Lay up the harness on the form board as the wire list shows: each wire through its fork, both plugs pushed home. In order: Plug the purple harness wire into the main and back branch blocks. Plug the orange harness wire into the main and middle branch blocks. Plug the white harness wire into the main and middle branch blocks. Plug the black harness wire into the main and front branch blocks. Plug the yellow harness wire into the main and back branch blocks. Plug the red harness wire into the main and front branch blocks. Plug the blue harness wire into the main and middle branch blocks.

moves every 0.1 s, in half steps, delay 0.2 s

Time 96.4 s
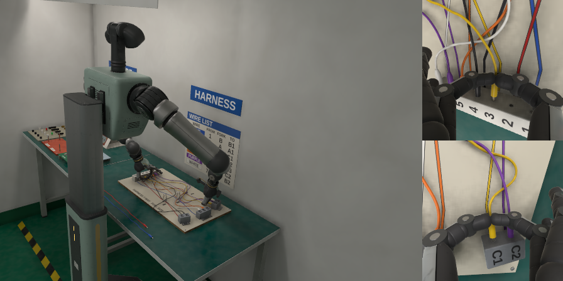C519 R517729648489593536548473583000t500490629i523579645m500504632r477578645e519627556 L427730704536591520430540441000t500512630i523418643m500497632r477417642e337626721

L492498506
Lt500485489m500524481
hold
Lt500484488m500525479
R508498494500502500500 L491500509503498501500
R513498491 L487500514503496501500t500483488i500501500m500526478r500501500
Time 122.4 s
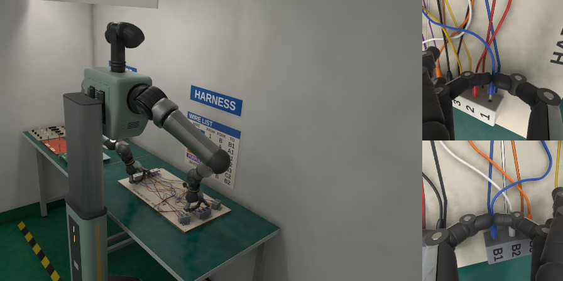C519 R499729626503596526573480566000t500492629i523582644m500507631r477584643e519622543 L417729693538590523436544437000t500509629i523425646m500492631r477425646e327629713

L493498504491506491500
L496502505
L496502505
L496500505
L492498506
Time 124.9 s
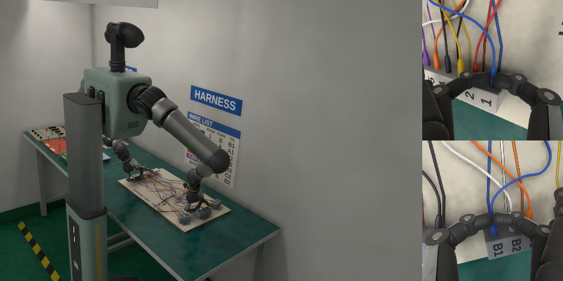C519 R500729625505597525573480565000t500491630i523584642m500507632r477588641e519622542 L413730699541589519435544437001t500510630i523409639m500491632r477410638e323623715

R500500496500500500500t500483503i500511492m500516502r500510493e506496506 L499500498t500501500m500500501r500499499
R497500499t500475504i500512491m500526504 L501500497500500500500m500499500
R496500502501500502500t500473504i500510492m500528504r500507495 Lt500501500
Rt500481502m500521502r500507494 Lt500502500m500498500
R502494504m500520502 L499496498t500504500m500496500
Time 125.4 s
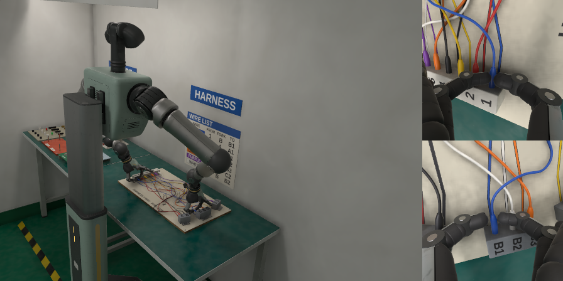C519 R500729624505597524574480565019t500481632i523596634m500518633r477595635e519621543 L413729698541589520435544437003t500511630i523409638m500490632r477411639e323623715

R501476497t500490501i500502499m500523503 L494476497t500508499i500496497m500493499r500495497
R498454492500498500500t500491501m500522504 L489454492t500509499i500495496m500491499r500492495
R492440493501490502500t500496500m500506501 L493438490498508501500t500510500i500494496m500491499r500490493
R486434496500482504500t500500499m500495500 L501434488496520505500t500511500i500493495m500490500
R485444497498474505500t500502499m500492499 L507442487492526506500t500511500i500493494m500490500r500495496
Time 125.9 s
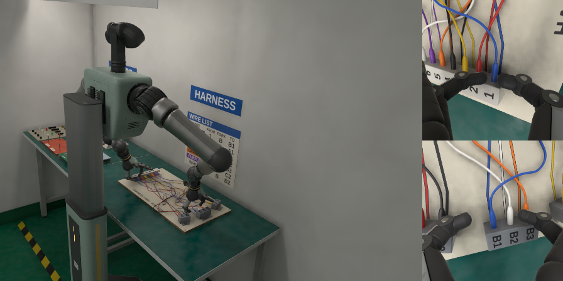C519 R500724624505597525573480565062t500462634i523603629m500542636r477602630e520619541 L412725698541589520435543437015t500517630i523407637m500484631r477406636e321619716

R484454499499470507500t500501500m500493500 L509452486490530507500t500512501m500489500r500497497
R484460499499468507500t500501500 L509458486490532507500t500513505m500488505
R482460496499468507500m500498500 L507460487491532509500t500509504i500498498r500498499
R482458496501468506500 L506458486489534510500
R480458497501468506500 L508458485489534510500e528492524
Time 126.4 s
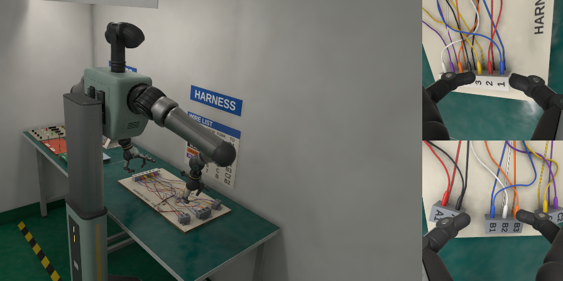C519 R496710623494597524557483581057t500462634i523603629m500537636r477602630e523612539 L413710694539592504420536452044t500531630i523399630m500469632r477399630e321609722

R480460497499468507500 L509460486491532509500e533496523
R483460498499468507500 L509460486491532509500
R481460499500468509500 L509460486489532510500
R481460499499468507500 L509460486491532509500t500501501
R481460499499468507500 L510460485491532509500
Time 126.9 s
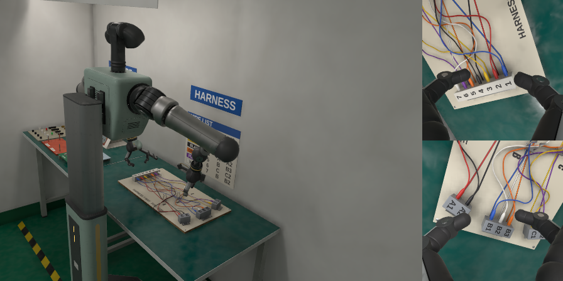C519 R491699622481596521531485594056t500462634i523603629m500536636r477602630e525607540 L416699690530594486406526477055t500537634i523398629m500464636r477397629e328606728

R481460499499468507500e513484520 L509460484491532509500
R480460497499468507500 L510460485490532507500
R483462498499468507500 L509460486490532507500e554498521
R483466498499472507500 L507466487491528509500e555494523
R486470499500478504500 L506472490495522507500e549488520
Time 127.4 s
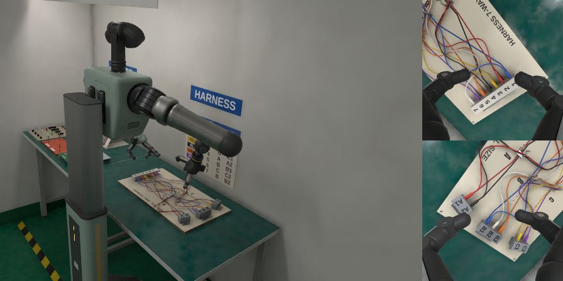C519 R485688622470594513502487599056t500462634i523603629m500536636r477602630e528603544 L418688686516594471402518505056t500538635i523398629m500464636r477397629e339608732

R492484497501488502500 L503484492497512504500e529490512
L500494496498504501500
R496498497
R497498499
hold
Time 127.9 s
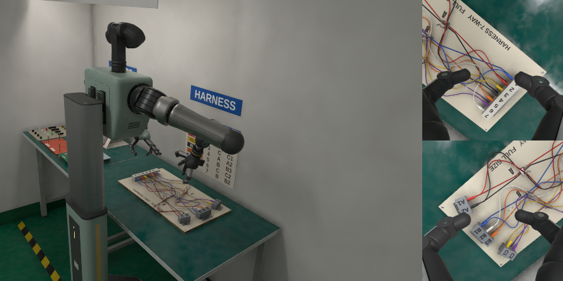C519 R483683622465593508486486598056t500462634i523603629m500536636r477602630e530602548 L420682684506593464403514520056t500538635i523398629m500464636r477397629e349606736

hold
L499498498
hold
hold
hold
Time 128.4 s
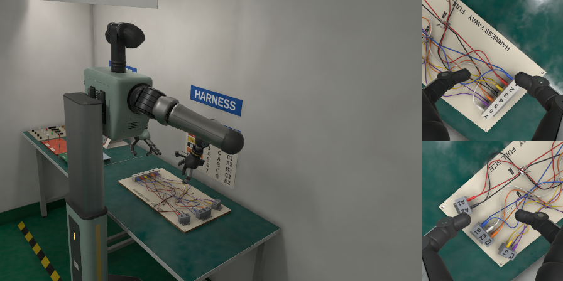C519 R483682622465593508486486598056t500462634i523603629m500536636r477602630e530602548 L420682684506593464403514520056t500538635i523398629m500464636r477397629e349606736

hold
hold
hold
hold
hold
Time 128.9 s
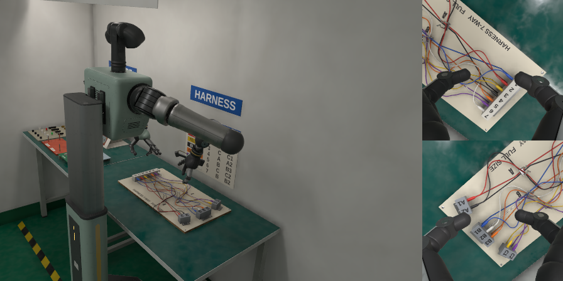C519 R483682622465593508486486598056t500462634i523603629m500536636r477602630e530602548 L420682684506593464403514520056t500538635i523398629m500464636r477397629e349606736

hold
hold
hold
hold
hold
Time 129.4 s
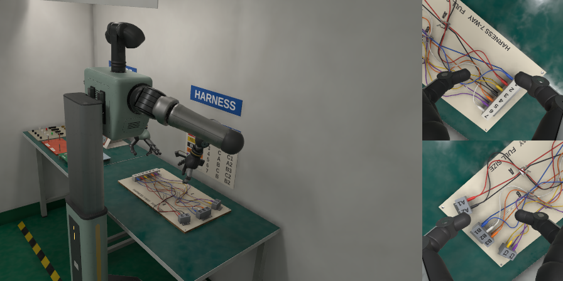C519 R483682622465593508486486598056t500462634i523603629m500536636r477602630e530602548 L420682684506593464403514520056t500538635i523398629m500464636r477397629e349606736

done
